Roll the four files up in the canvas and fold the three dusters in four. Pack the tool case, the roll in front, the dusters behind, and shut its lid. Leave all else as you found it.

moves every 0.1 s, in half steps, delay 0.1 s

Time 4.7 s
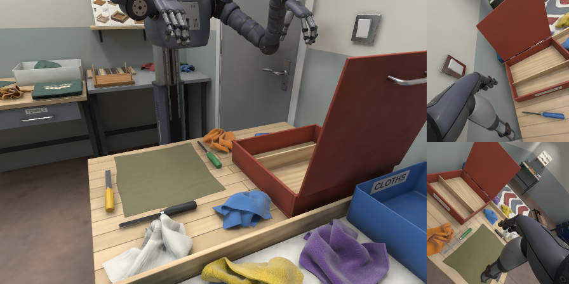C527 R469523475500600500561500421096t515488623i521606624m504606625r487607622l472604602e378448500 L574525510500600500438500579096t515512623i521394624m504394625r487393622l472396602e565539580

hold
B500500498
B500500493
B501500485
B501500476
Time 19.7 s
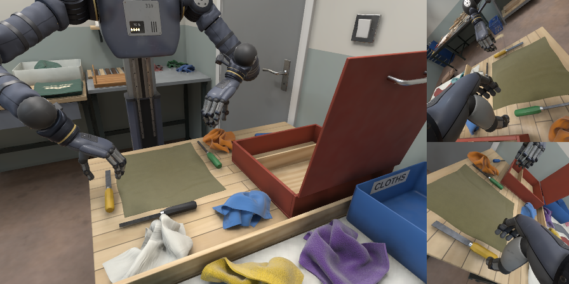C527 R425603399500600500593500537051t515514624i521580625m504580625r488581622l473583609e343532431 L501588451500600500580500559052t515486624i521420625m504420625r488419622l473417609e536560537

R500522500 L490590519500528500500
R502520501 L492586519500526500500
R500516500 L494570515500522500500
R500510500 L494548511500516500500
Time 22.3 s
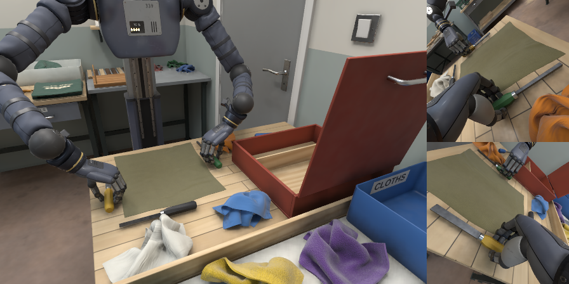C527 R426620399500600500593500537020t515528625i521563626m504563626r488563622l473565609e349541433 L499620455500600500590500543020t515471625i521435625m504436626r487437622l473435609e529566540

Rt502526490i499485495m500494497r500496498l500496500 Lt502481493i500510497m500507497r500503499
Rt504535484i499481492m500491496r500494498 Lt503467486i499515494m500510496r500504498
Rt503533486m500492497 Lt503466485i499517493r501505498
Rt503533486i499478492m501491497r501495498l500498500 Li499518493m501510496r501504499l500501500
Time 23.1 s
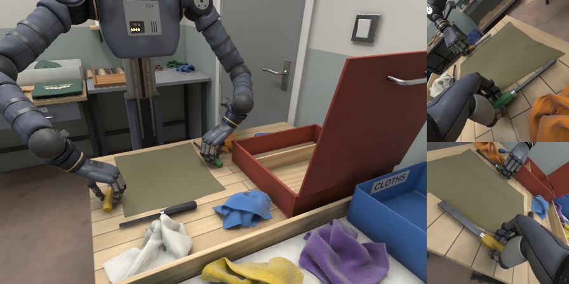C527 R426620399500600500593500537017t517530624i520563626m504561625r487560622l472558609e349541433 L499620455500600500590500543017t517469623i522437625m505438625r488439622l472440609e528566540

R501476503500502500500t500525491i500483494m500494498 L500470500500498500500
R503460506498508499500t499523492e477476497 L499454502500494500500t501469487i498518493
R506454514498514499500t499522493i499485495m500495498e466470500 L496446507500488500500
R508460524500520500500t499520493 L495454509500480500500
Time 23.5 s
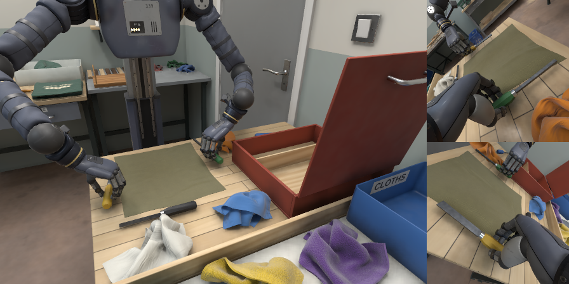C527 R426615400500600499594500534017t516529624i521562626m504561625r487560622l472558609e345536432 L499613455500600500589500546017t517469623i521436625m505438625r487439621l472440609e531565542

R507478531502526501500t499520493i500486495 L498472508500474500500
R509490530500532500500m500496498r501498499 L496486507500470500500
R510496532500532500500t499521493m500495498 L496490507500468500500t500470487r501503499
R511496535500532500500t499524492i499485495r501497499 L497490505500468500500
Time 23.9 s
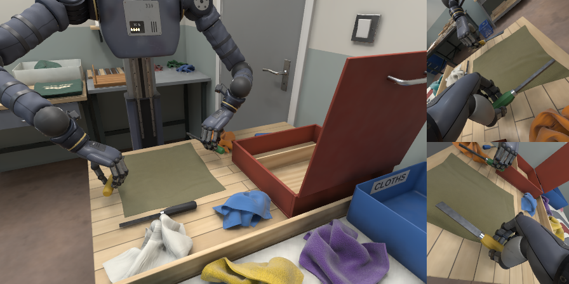C527 R428610406500600499599500514018t516529624i521562626m504562625r487560622l472558609e339534435 L498608457500600500578500562017t517469623i520436625m504438625r487439621l472440609e530565548

R511494535500532500500t500525491m501494498 L496490507500470500500e481510528
R513496536501534498500 L495490509500470500500
R511496535501534498500 L494490508500470500500
R510496537500532500500 L495490506498470499500
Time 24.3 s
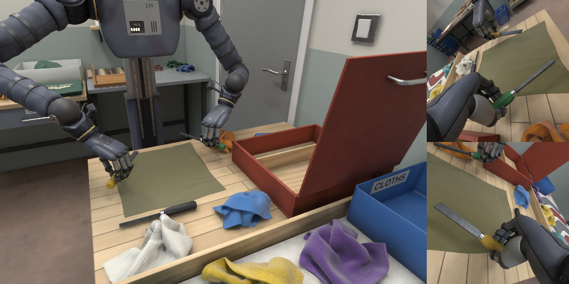C527 R431609415500600500599500487018t516529624i521562626m505562625r488561622l472558609e335534437 L498606458500600500559500580017t516469623i520436625m504438625r488439621l472440609e526567553

R511496535500532500500t500524492 L495492509500468500500
R513498536500534500500 L497492510500468500500t500471488r500503499
R514500534500534500500 L497492510500470500500
R513500532500532500500t500522492 L498494508500470500500
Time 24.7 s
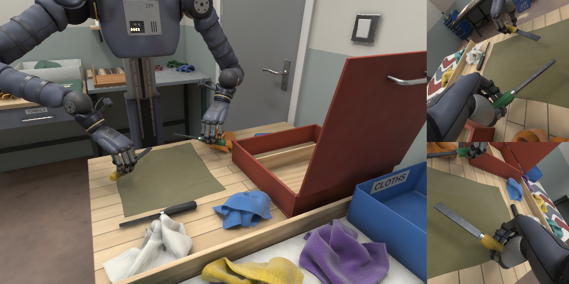C527 R433609422500600500593500463018t516529624i521562626m505562625r488561622l472558609e334540443 L497604460500600500539500592017t516469623i520436625m504438625r488439621l472440609e520569558

R510502528500530500500 L500496504501468498500
R511504526500530500500 L499498502500468500500
R510504523500530500500e513532518 L501500503500468500500
R512504524500528500500 L503500504500468500500
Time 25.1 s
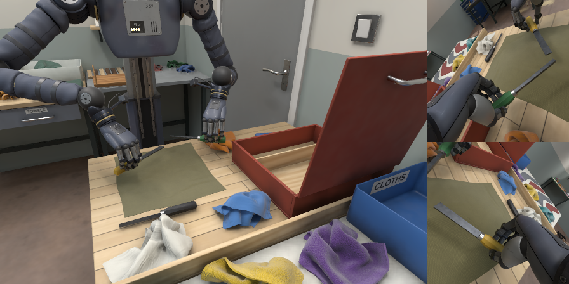C527 R435610428500600500582500443018t516529624i521562626m505562625r488561622l472558609e335548448 L497603461500600500516500599017t516469623i520436625m504438625r488439621l472440609e513572561

R511506526500528500500 L503498504501468498500
R511506526500528500500 L501498503501468498500t499471488
R511506526500528500500 L501498503500468500500
R512506524500530500500 L503500504500468500500
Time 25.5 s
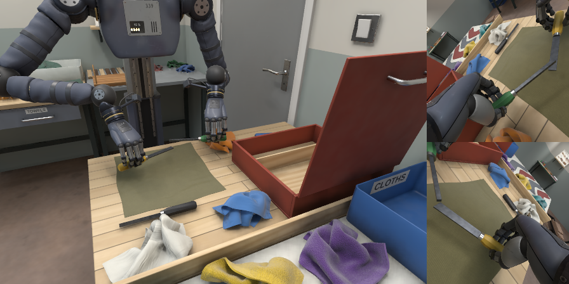C527 R437611433500600500571500429018t516529624i521562626m505562625r488561622l472558609e340555453 L497603461500600500495500600017t516469623i520437625m504438625r488439621l472440609e503576563

R512508524500530500500 L503500504500468500500
R511508526499528502500 L503500504500468500500
R511506526499528502500 L503500504501468498500
R510506523500524500500 L501500503501472498500e472506497
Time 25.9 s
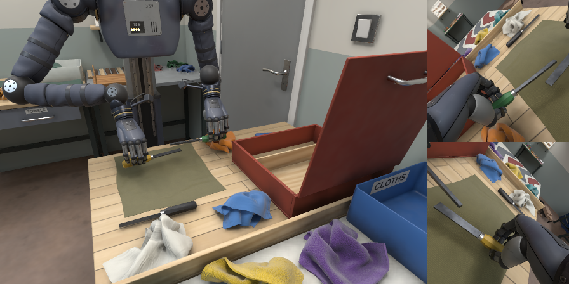C527 R440612438500600500553500416018t516529624i521562626m505562625r488561622l472558609e346564460 L498603462499600500471500596017t516469623i520437625m504438625r488439621l472440609e493578562

R509504518500520500500 L499500502500478500500e492502498
R506502510500512500500 L502500501500486500500
R504502505
hold
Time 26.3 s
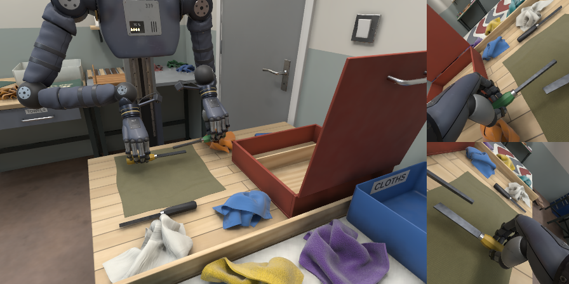C527 R441613441500600500542500409018t516529624i521562626m505562625r488561622l472558609e349567463 L498603463500600500458500591017t516469623i520437625m504438625r488439621l472440609e491578562

hold
hold
R498508499500498500500
R500516500500496500500 Lt498471489
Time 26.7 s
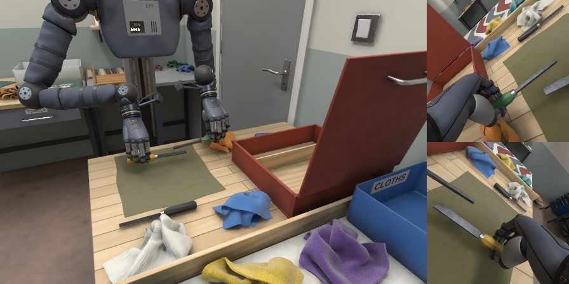C527 R441614441500600500543500410018t516529624i521562626m505562625r488561622l472558609e349567463 L498603463500600500458500591017t516469623i520437625m504438625r488439621l472440609e491578562

R500520500500494500500
R500518500500494500500
R501518498500494500500e497496492 Lt500471488i500516494
R501518498500494500500 Lt500471488i500515495m500510496
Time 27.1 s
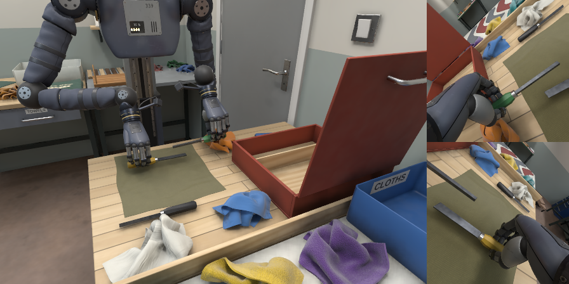C527 R441618441500600500547500412018t516529624i521562626m505562625r488561622l472558609e348566463 L498603463500600500458500591017t514470624i520437625m504438625r488438622l472440609e491578562

R501510498 Lt500472489
Lt500473489
R499500502 Li500514495
hold
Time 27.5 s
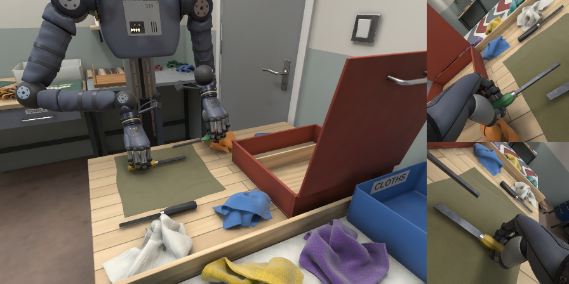C527 R441620441500600500548500412018t516529624i521562626m505562625r488561622l472558609e348566462 L498603463500600500458500591017t514470624i521437625m504438625r488438622l472440609e491578562

Rt499517495i500490497m500496498r500498499 Lt500474490m500509496r500503499
Rt500506499i500496499m500498500r500499500 Li499513495
Rt500499500i500501500m500501500r500501500l500501500
R500500500t500498500i500502500m500502500r500502500l500503500 Lt500475490
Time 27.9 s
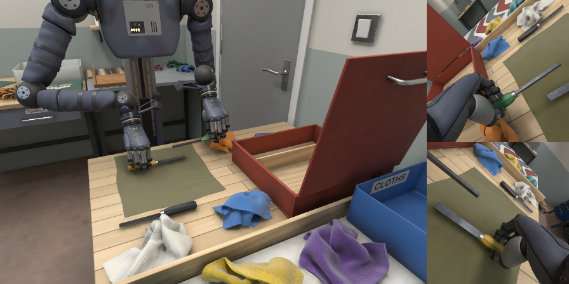C527 R441620441500600500548500412020t516528624i521562626m505562625r488561622l472558609e348566462 L498603463500600500458500591017t514470624i521437625m503438625r487438622l472440609e491578562

Rt500497500i500504500m500504500r500504500l500504500
Rt500497500i500504500m500504500r500505500l500505500 Lt501474490i500514495
Rt500491500i500511500m500510500r500512500l500513500 Lt501473489
Rt500494500l501512500 Lt501472489i499515495m501510496r501504499
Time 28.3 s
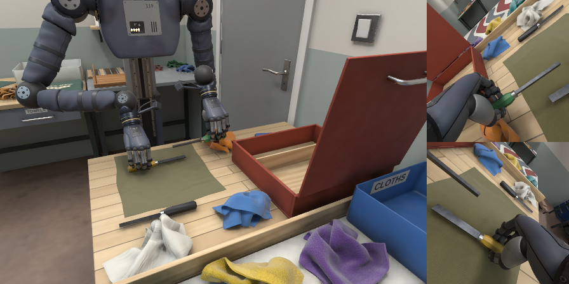C527 R441620441500600500548500412029t515524624i521568626m505568625r488568622l472565609e348566462 L498603463500600500458500591017t514470624i522438625m503438625r487438622l472440609e491578562

Ri500506499l500511500
Rl500506500
hold
hold
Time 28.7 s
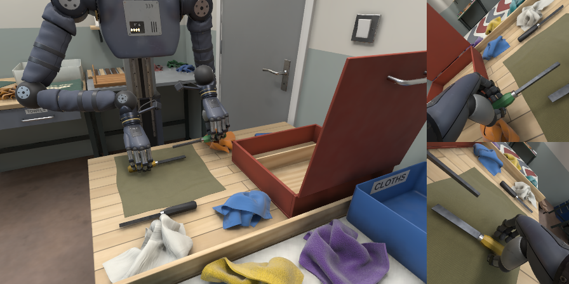C527 R441620441500600500548500412040t515519624i521574625m504574625r488575622l472577609e348566462 L498603463500600500458500591017t514470624i521437625m504438625r488438622l472440609e491578562

hold
hold
R500486500 Lt502473490i500514495m501509496
R501470498
R503452495500502500500
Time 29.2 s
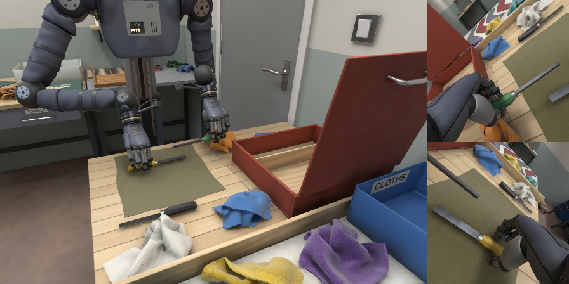C527 R442616441500600500548500412040t515519624i521574625m504574625r488575622l472577609e348566462 L498603463500600500458500591017t515470624i521437625m504438625r488438622l472440609e491578562

R506442485 L498500499
R519450460500504500500 L487502495e502500492
R531466437 L476504490504502502500e513500484
R537478420500504500500 L472504485504504502500e521500477
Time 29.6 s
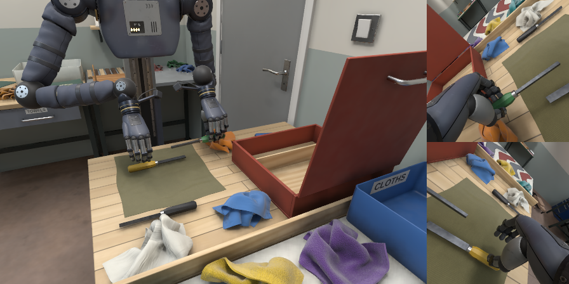C527 R445607433500600500546500411040t515519624i521574625m504574625r488575622l472577609e353565457 L495604462499600501458499591017t515470624i522437625m504438625r488438622l472440609e492578560

R540486415 L473504483504504502500e513504475
R540488415500502500500 L472506485504504502500e499506477
R539488417500504500500 L471504487505504503500e504502475
R539488417500504500500 L471504487e516500474
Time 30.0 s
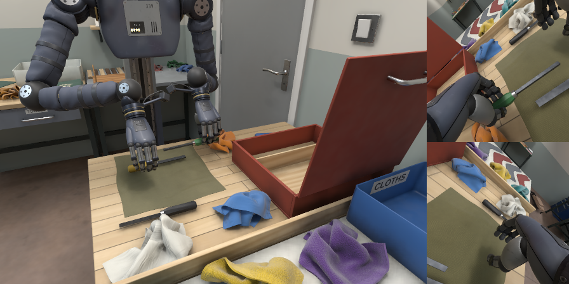C527 R455604413500600500544500410040t515519624i521574625m504574625r488575622l472577609e363563448 L489605458498600504461495592017t515470624i522437625m504438625r488438622l472440609e494579555

R541490418 L471508487504502502500e510502473
R545494422498502499500 L462512482505504503500e500504466
R549500429498504499500 L452514475507506504500e509500453
R550504436500504500500 L443518470510506503500e520498440
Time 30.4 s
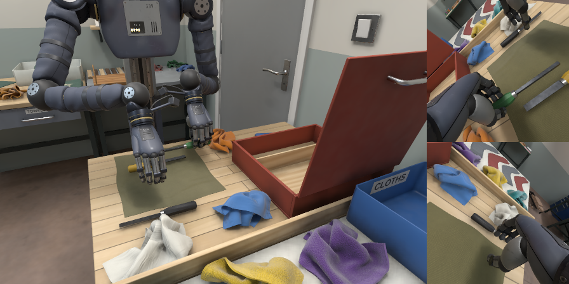C527 R464603398500600500542500409040t515519624i521574625m504574625r488575622l472577609e375560442 L481607454497600508464491593017t515470624i522437625m504438625r488438622l472440609e496579548

R550508443500504500500 L441522471512506504500e521496434
R545516454 L448526475511506506500e515494442
R537524463498502499500 L459530479507504504500e513494455
R520528479 L477530488504502502500e517494473
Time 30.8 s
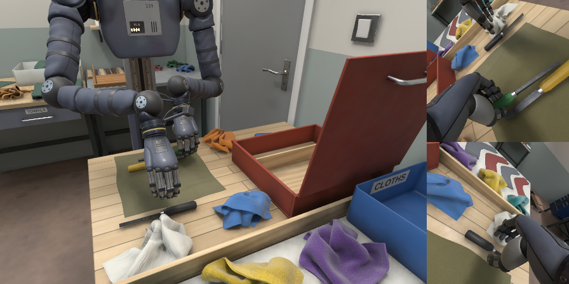C527 R474606388499600501540501408040t515519624i521574625m504574625r488575622l472577609e388557439 L470613449495599516468483593017t515470624i522437625m504438625r488438622l472440609e500578535

R508530493 L490528497e514496491
R500526500 L499522502
R499520502 L499516502
L500508500
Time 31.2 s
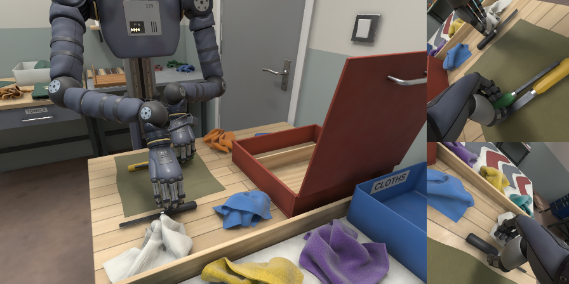C527 R475612387500600500540500408040t515519624i521574625m504574625r488575622l472577609e390558441 L469618449494598516468483593017t515470624i522437625m504438625r488438622l472440609e501578535

hold
hold
hold
Lt501486496i499507498m500505498r500502499
Lt501500500i500501500m500501500r500501500
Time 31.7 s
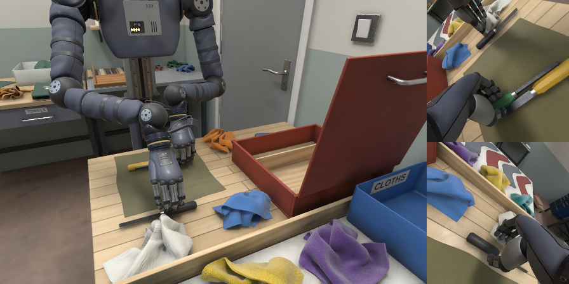C527 R475612387500600500540500408040t515519624i521574625m504574625r488575622l472577609e390558441 L469619448494598516468483593018t516471624i521437625m504438625r488439622l472440609e501578535

Lt500501500i500498500m500498500r500498500l500498500
Lt499502500i500497500m500497500r500496500l500497500
Lt499503500i500496500m500496500r500495500l500495500
Lt499506500i500494500m500494500r500492500l500491500
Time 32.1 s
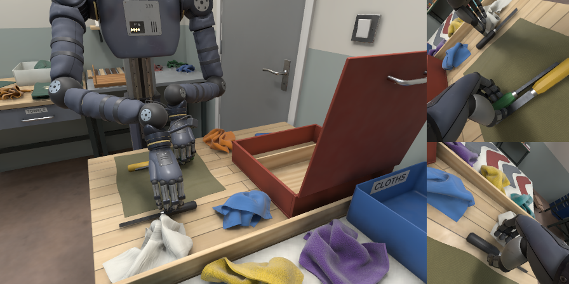C527 R475612387500600500540500408040t515519624i521574625m504574625r488575622l472577609e390558441 L469618448494599516468483593025t515474624i521433625m504434625r488434622l472436609e501578535

Lt500504500i500496500l500490500
hold
hold
hold
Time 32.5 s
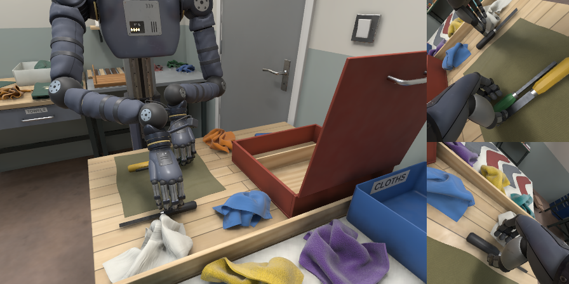C527 R475612387500600500540500408040t515519624i521574625m504574625r488575622l472577609e390558441 L469618448494599516468483593032t515477624i521430625m504430625r488429622l472427609e501578535

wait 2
R500502500 L500486500t500504500i500496500m500496500r500496500l500496500
R502504501 L502470501498500499500
R504504502 L504454505496500498500
R504506502 L511446508495500497500
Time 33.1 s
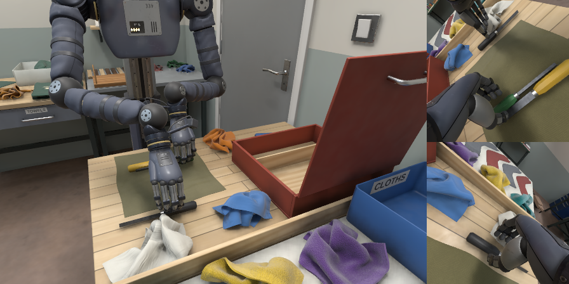C527 R475613387500600500540500408040t515519624i521574625m504574625r488575622l472577609e390558441 L469614449495599515468484593038t515480624i521427625m504427625r488426622l472424609e502578535

R504506502 L534450522494502499500m500499500
R504506502 L556462539494504499500
R502504501 L574476553492506498500e570478564
R501504503 L579484555492506498500
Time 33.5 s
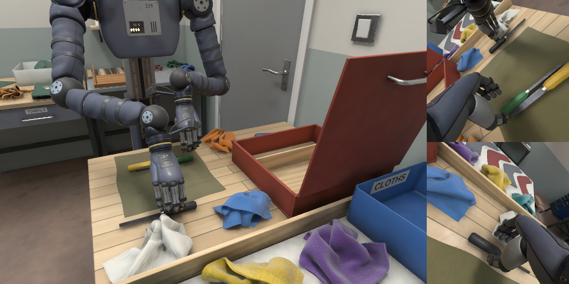C527 R476614387500600500540500408040t515519624i521574625m504574625r488575622l472577609e391558441 L478605454496599510470489595040t515481624i521426625m504426625r488425622l472424609e511575543

R500504500 L581486556492506498500
R500506500 L579488555495506497500
R500504500 L580488554495506497500
R502504501 L580488554492506498500
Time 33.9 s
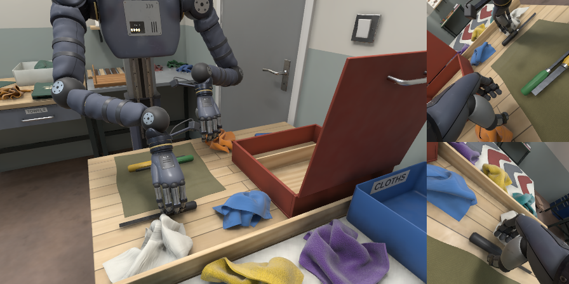C527 R476615387500600500540500408040t515519624i521574625m504574625r488575622l472577609e392558442 L495602466499600505474495596040t515481624i521426625m504425625r488425622l472424609e527565561

R502504501 L582492555492504498500
R502506501 L582494555494504499500e567400574
R500506500 L584498551496506498500
R500506500 L583504548500506500500
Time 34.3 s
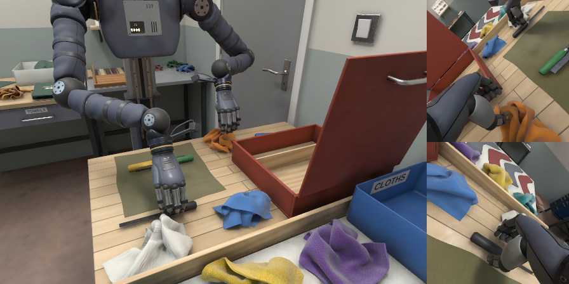C527 R476616387500600500540500408040t515519624i521574625m504574625r488575622l472577609e392558442 L513600478500600500478500597040t515481624i521426625m504425625r488425622l472424609e541544578

R500506500 L585510549500504500500
R500506500 L586510547500504500500
R499504502 L580508545500504500500
R499504502 L573506541500504500500e539388491
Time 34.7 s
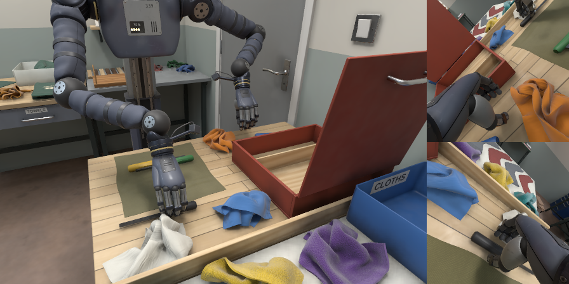C527 R476617387500600500540500408040t515519624i521574625m504574625r488575622l472577609e392559442 L531602488500600500481500598040t515481624i521426625m504425625r488425622l472424609e551519583

R500504500 L561506534e532406478
R500504500 L543506525500504500500e515446490
R500504500 L534506522e497482510
L535504523501502498500e487500525
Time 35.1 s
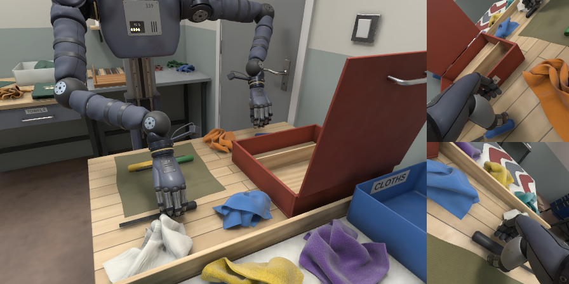C527 R476618387500600500540500408040t515519624i521574625m504574625r488575622l472577609e393559442 L544603495499600500484500599040t515481624i521426625m504425625r488425622l472424609e555506582

R499502502 L539504525e482508529
R500502500 L552508530500502500500e474516541
R498506499 L565514536500504500500e472518540
R500506500 L550524529e483522520
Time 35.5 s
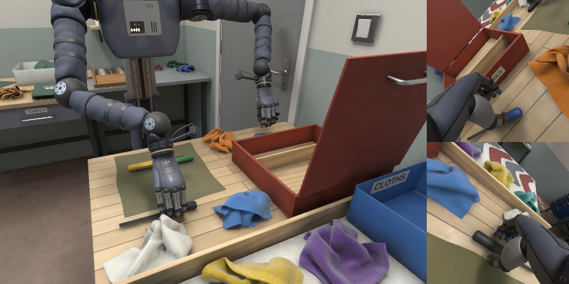C527 R476619387500600500540500408040t515519624i521574625m504574625r488575622l472577609e393559443 L555605502500600500486500599040t515481624i521426625m504425625r488425622l472424609e550509589

R500508500 L526536516e495524502
R500508500 L507534504e500520496
L500526500e502516492
R498502499 L498514499e501512494
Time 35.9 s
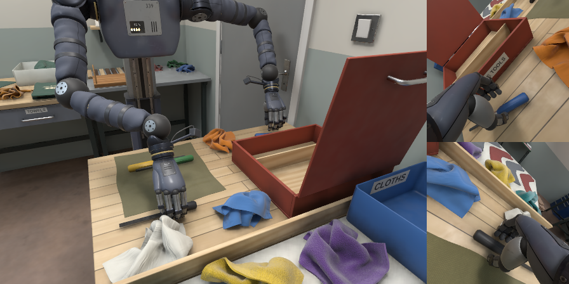C527 R476620387500600500540500408040t515519624i521574625m504574625r488575622l472577609e393559443 L558612504500600500486500599040t515481624i521426625m504425625r488425622l472424609e549513589

Le501502498
hold
R500500500
L500502500
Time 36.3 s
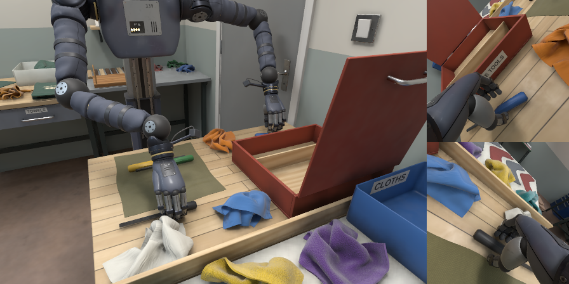C527 R476620387500600500540500408040t515519624i521574625m504574625r488575622l472577609e393559443 L558612504500600500487500599040t515481624i521426625m504425625r488425622l472424609e550513588

L500510500
L500518500
L500522500
L501524498
